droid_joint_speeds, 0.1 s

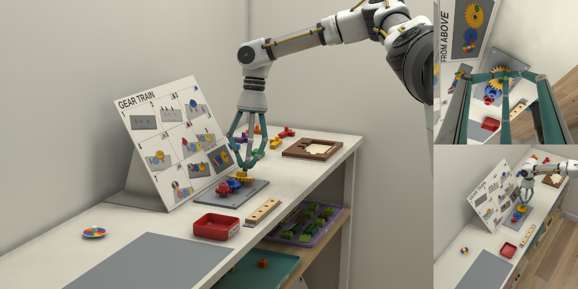R joints 56 104 -73 85 113 -69 -171, 308 -739 56, 11 18 -98, -84 54 1, 9, tips 0 -12 198, 10 5 198, -8 5 199. Torso joints 311. Base. Camera 521 1067 611, -7 -96 -26, -100 7 0

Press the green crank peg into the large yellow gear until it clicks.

[0.01, -0.01, -0.01, -0.03, 0.03, -0.01, -0.02, 1.00, 0.000, 0.000, 0.000, 0.000, 0.000, 0.000, 0.000, 0.000, 0.000, 0.000, 0.000, 0.000, 0.00]
